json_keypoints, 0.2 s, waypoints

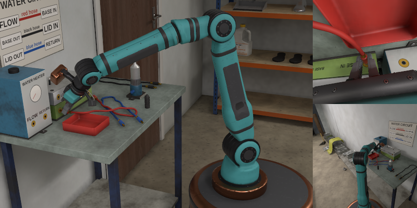R 799 201 44, 53 -24 -81, 32 94 -7, 15. Camera 280 1779 721, 9 -92 -38, -100 -8 -2
{"arm": {"points": [735.9, 229.5, 141.7, 793.7, 184.2, 45.1, 804.7, 216.9, 42.6]}}

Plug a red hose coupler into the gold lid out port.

{"arm": {"points": [742.7, 227.6, 141.3, 802.9, 188.9, 44.5, 809.5, 208.1, 43.0]}}
